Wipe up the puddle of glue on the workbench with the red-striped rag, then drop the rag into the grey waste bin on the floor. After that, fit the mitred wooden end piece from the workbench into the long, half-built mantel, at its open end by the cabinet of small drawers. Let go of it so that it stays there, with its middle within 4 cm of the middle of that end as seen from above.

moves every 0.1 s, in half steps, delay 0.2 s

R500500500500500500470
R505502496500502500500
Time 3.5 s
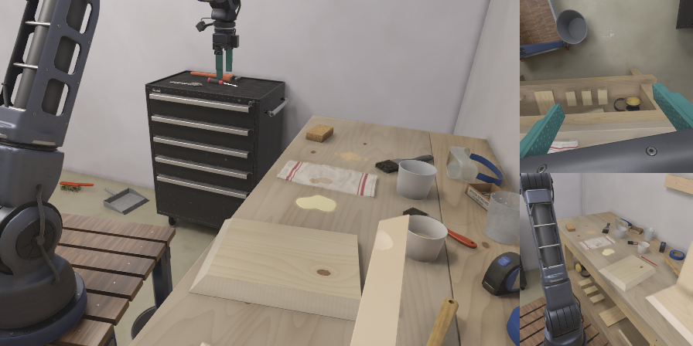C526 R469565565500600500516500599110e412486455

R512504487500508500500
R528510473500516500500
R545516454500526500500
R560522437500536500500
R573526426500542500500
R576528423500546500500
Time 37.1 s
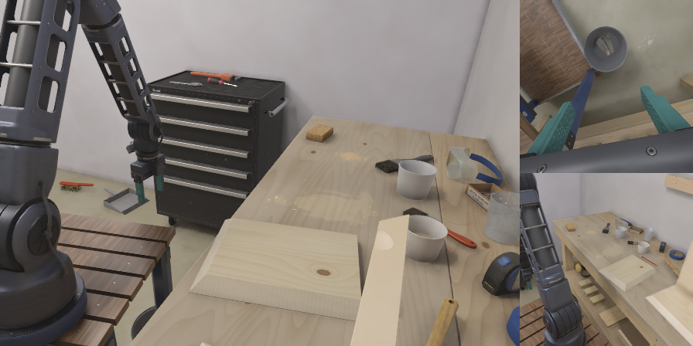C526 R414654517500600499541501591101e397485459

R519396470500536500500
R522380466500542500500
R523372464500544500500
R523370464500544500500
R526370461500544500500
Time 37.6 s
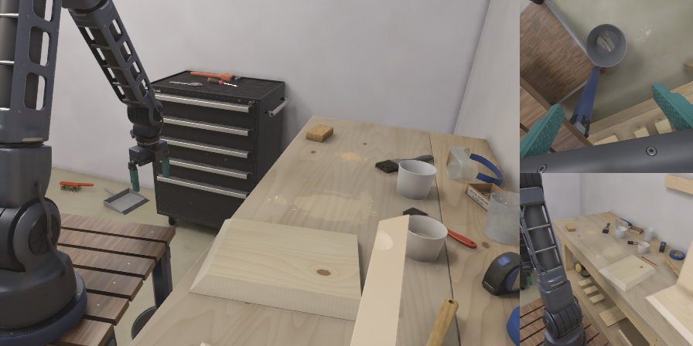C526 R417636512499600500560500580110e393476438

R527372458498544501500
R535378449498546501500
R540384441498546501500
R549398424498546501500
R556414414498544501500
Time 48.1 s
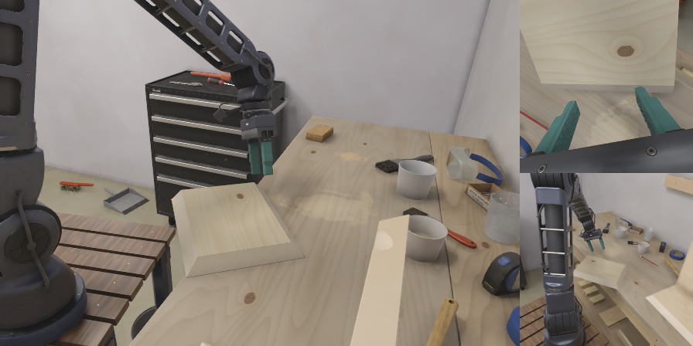C526 R498596449515589456467546582070e404473418

R435486539456502484500
R435484539456502484500
R435484539456502484500
R435486539456502484500e495518574
R441492537456502484500
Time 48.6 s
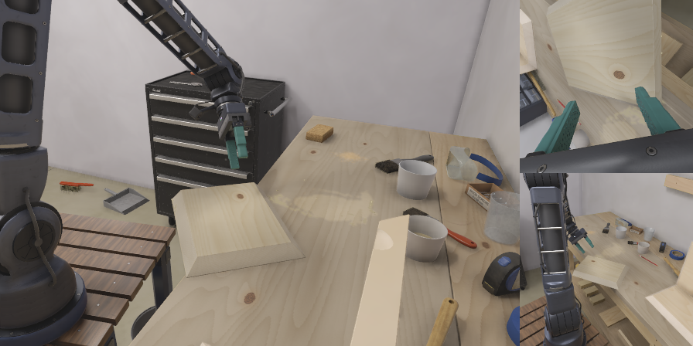C526 R485593457523568430475573563070e403475429

R448504532453502483500
R461526521453502483500
R474546510454502485500
R487568500456502484500
R496580495456502484500
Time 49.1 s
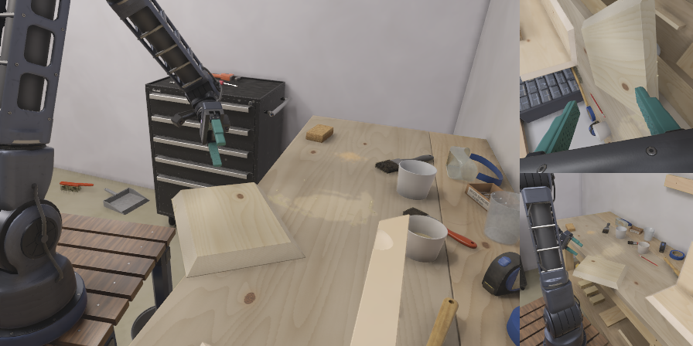C526 R474594463529539412486592536070e404481449

R500584494458502485500
R499580492461500487500
R500562494471500489500
R500544496480500492500
R501522497490500495500
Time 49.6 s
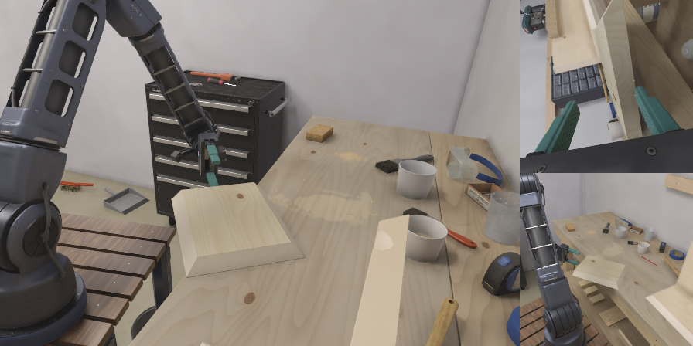C526 R473610462531507405497600506070e411499476

hold
hold
R500500500
hold
hold
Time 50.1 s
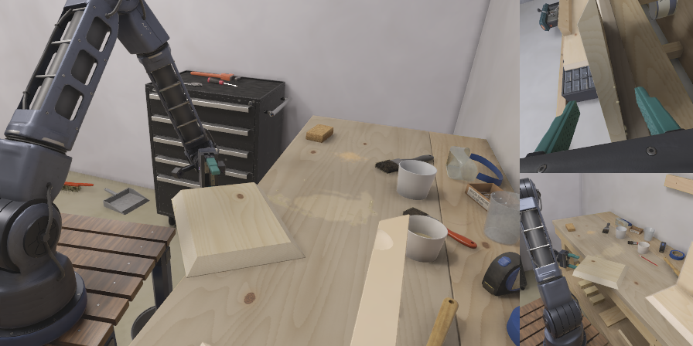C526 R473614462531500405500600500070e412502481

R503500490
R507500478
R513500461
R517500449e507492489
R521498441
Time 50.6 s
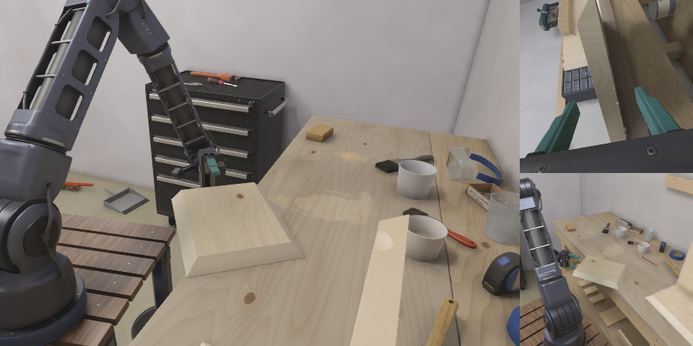C526 R473614460531500405500600500070e413502480

R520498439
R517498449
R513500459
hold
hold
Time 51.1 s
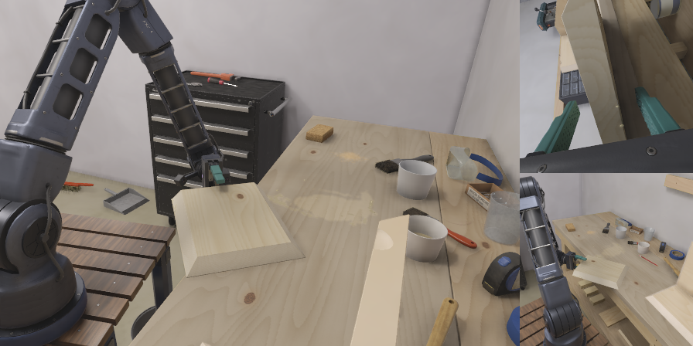C526 R477614448531500405500600500070e415500477

hold
R500500500500500500460
R500500500500500500460
R500500500500500500460
hold
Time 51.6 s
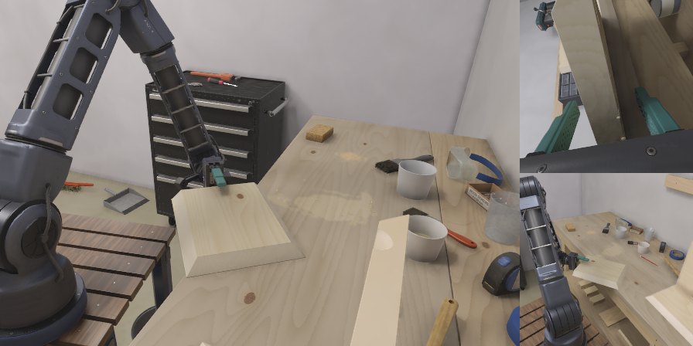C526 R478614446531500405500600500070e415500477

R500498500500500500460
R500498500500500500466
hold
R500500500
hold
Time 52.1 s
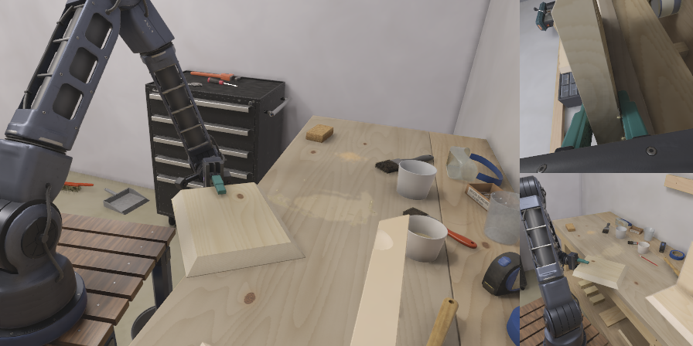C526 R478614446531500405500600500030e415500476

hold
R500496500
R500486500
R500470500
R501446497500502500500
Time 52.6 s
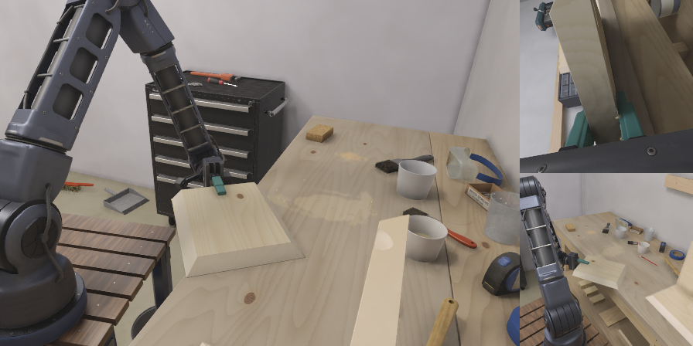C526 R478614446531500405500600500025e415500476

R503424490502502499500
R507408474512506498500
R511398453523510498500
R513394438533514496500
R517394430537516497500
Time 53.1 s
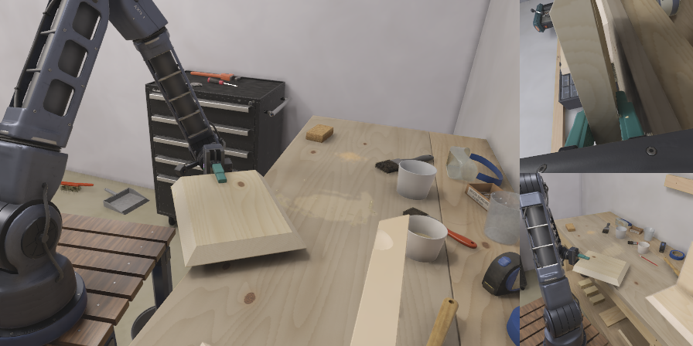C526 R479602444529507405499600507025e410487459

R519398425539514496500
R522400420539514496500
R522404415539516496500
R521408413537516497500
R523412413537516497500
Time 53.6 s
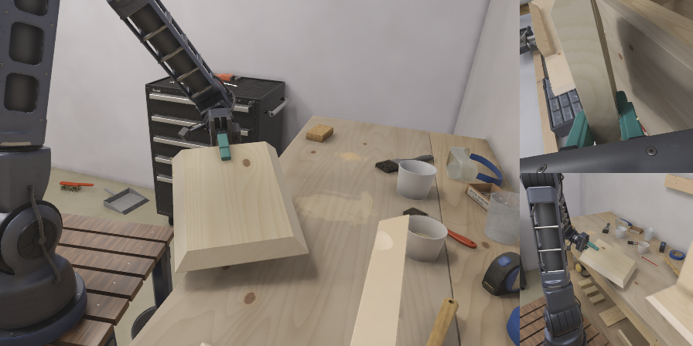C526 R483581429519537409502593538025e400472420

R525416410537514497500
R526420407539516496500
R527426405539514496500
R527430405539516496500e450504399
R528436402539514496500
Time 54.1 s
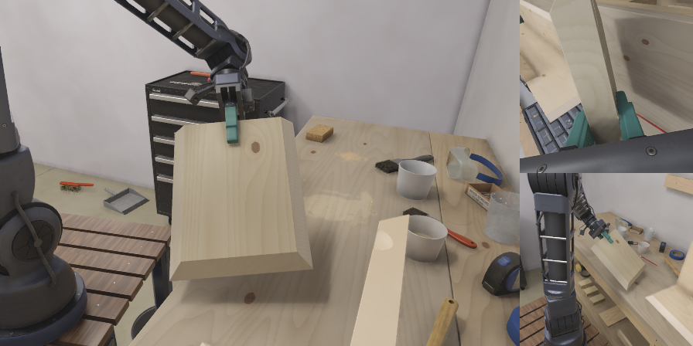C526 R488564410509564424509576564025e388470391

R530442402539516496500
R529448400539516496500
R531454399540516498500
R530460397540514498500e479508459
R532468397540514498500e486506469
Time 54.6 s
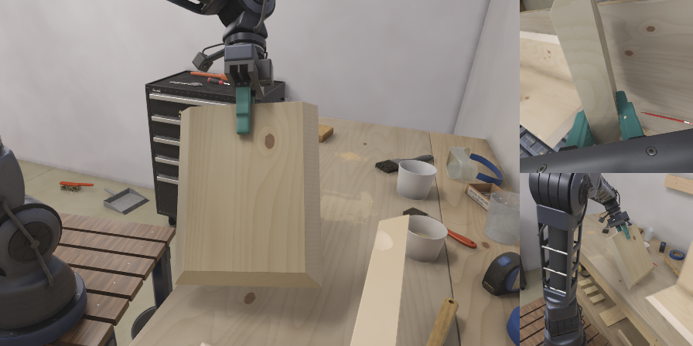C526 R494552390503585447519551584025e379471375

R532474397539514496500e494504477
R532482397539516496500e504502492
R532486395539516496500e517498505
R532494395538516499500e530496519
R530500397535514498500
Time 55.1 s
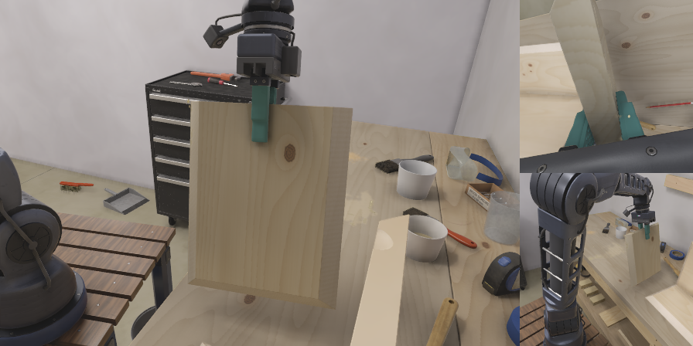C526 R501547368500597477529522593025e378472371

R526512407527510499500
R517522419516508498500
R510526439
R505524456
R501514474
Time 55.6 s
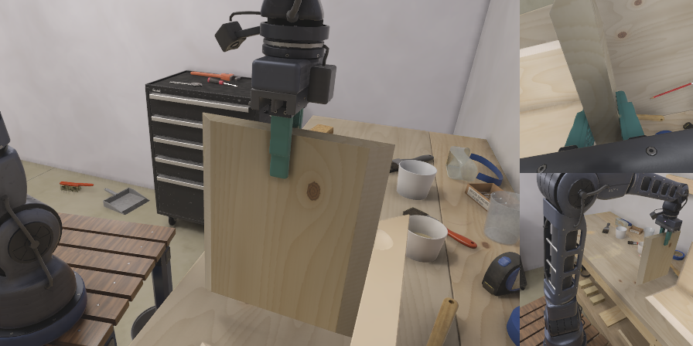C526 R506550349500600500537500593025e388470381

hold
hold
hold
hold
hold
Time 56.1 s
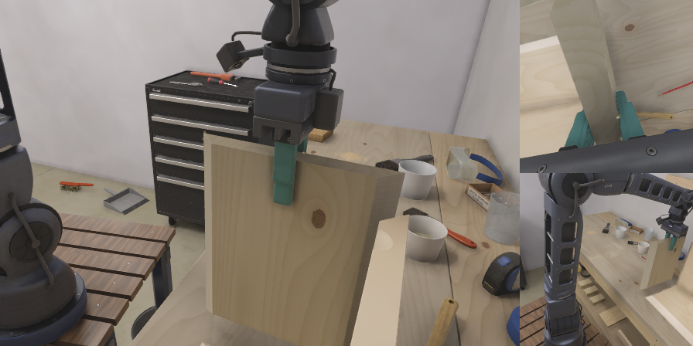C526 R507553344500600499537501593025e391470386

hold
hold
R499498498
R499502492
R500508483
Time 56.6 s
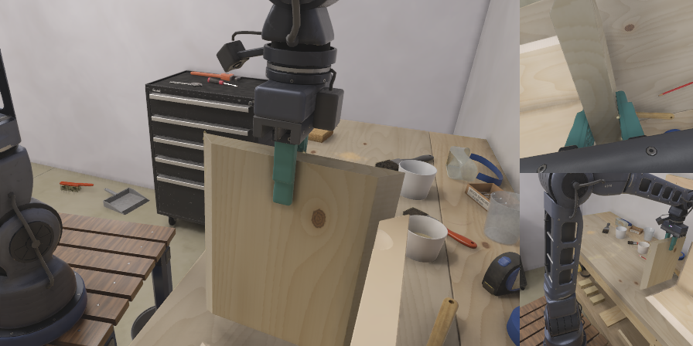C526 R507552344500600499537501593025e391470386

R500514470e542500563
R500520460e559502580
R500520460e560506570
R500516466498500501500e549506552
R500510477e533506533
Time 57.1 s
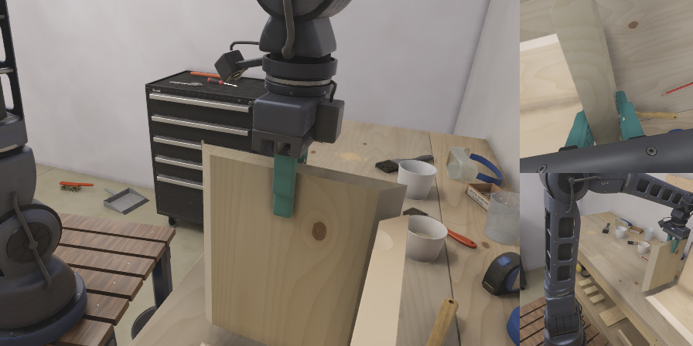C526 R507556339500600500537500593025e400470398

R498506484e523504521
R498504490e516502513
R499502492
R500502494
R500502494
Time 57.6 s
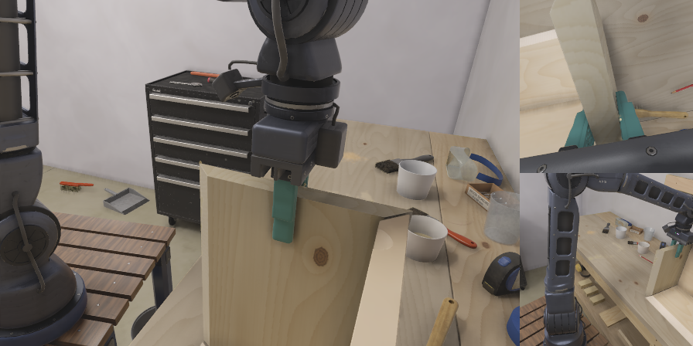C526 R507559335500600499537501593025e405471403

hold
hold
hold
hold
hold
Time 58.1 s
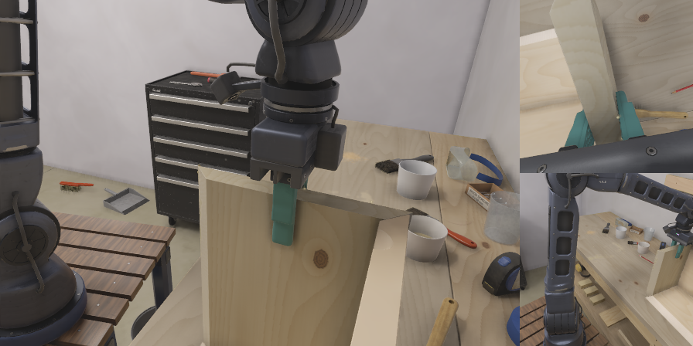C526 R507559335500600500536500593025e405471402

hold
hold
R500496500500500500500
hold
hold
